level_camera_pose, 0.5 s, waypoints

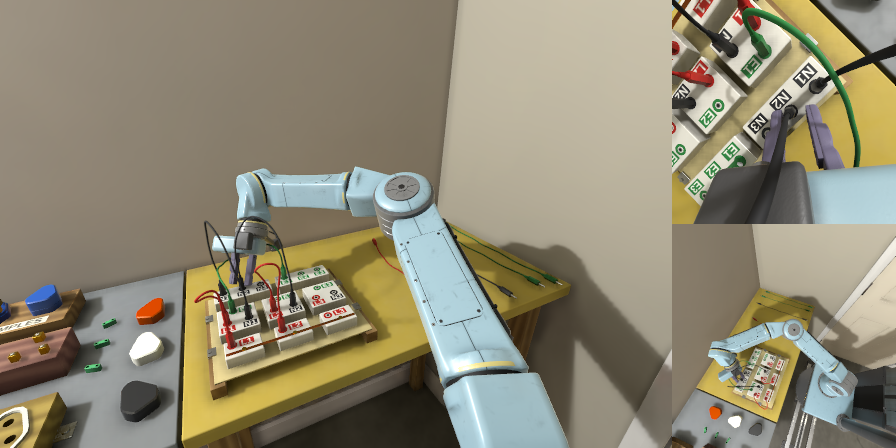R -202 361 540, -11 82 -56, -98 0 20, 23. Camera 426, -2 41 91, 100 4 0
R450590385489582444402500520023

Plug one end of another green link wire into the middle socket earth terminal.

R467554393494599488410500544023
